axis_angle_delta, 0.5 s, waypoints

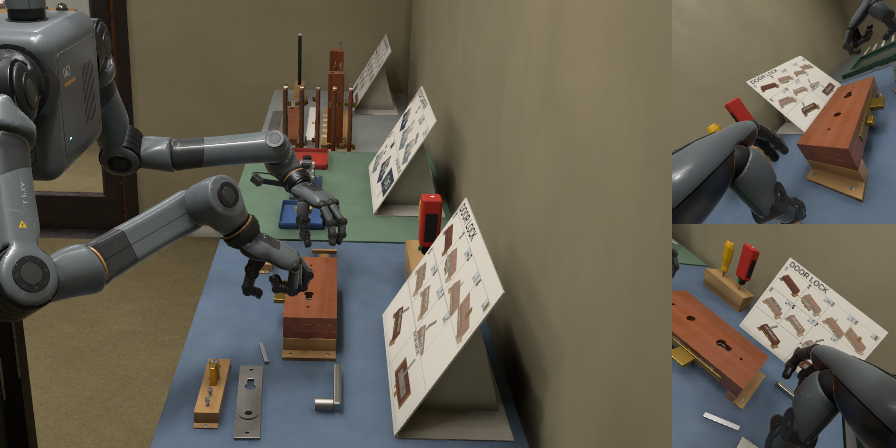R 482 -109 146, -1 7 -100, 100 9 0, 32, tips 18 13 110, 27 79 111, 6 44 75, -13 40 66. L 548 292 90, 17 -32 -93, -76 56 -33, 64, tips 17 -6 124, 27 -87 125, 6 -87 124, -13 -40 67. Base. Camera 586 -1481 826, 0 93 -37, 100 1 3

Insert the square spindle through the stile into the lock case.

right position: -1.6 0.8 -7.9; rotation: 0.16 0.09 -0.98 7.4; gripper: 1.3; thumb: 0.0 1.5 -0.3; index: -0.1 -1.0 -0.2; middle: 0.0 0.0 0.0; ring: 0.0 0.0 0.0
left position: 0.0 0.0 0.0; gripper: 6.4; thumb: 0.0 0.0 0.0; index: 0.0 0.0 0.0; middle: 0.0 0.0 0.0; ring: 0.0 0.1 0.0
base: 0.0 0.0 -0.1
